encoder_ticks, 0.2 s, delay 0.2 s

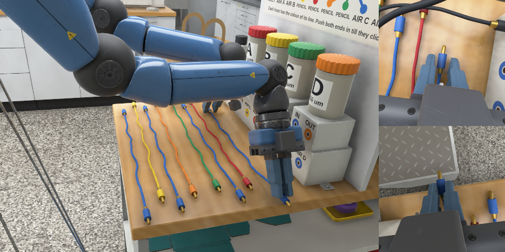R joints -7 30 58 -32 -92 97, 609 -272 29, 0 -53 -85, -100 0 0, 11. L joints -19 37 44 -30 -93 110, 608 153 22, 0 53 -85, 100 0 0, 21. Torso joints 777. Base. Camera 286 -693 415, 26 85 -46, 96 -27 5
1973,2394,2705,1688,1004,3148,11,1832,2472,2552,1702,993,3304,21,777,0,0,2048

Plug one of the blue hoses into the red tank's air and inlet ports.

1973,2395,2703,1688,1005,3149,0,1832,2478,2530,1703,1009,3312,21,777,0,0,2048
